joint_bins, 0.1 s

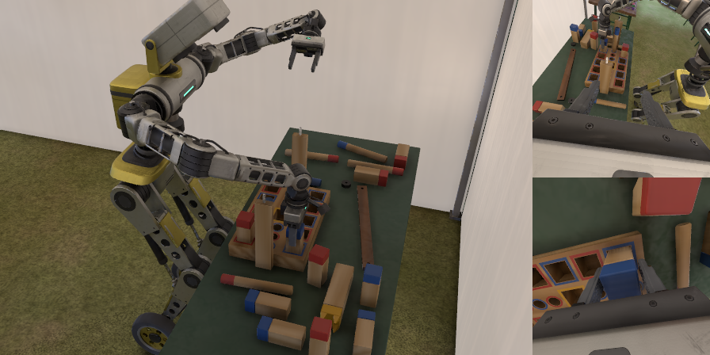R joints 94 33 -116 73 -79 69 37, 535 -227 100, 0 0 -100, 0 -100 0, 56. L joints 64 75 -39 87 -39 97 -65, 400 314 391, 0 -87 -50, -100 0 0, 71. Torso joints 368. Base. Camera 830 -1422 1162, -25 78 -57, 95 31 0

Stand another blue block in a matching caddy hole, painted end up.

128 128 128 128 128 128 128 129 128 128 128 128 128 128 128 164 128 128 128 128
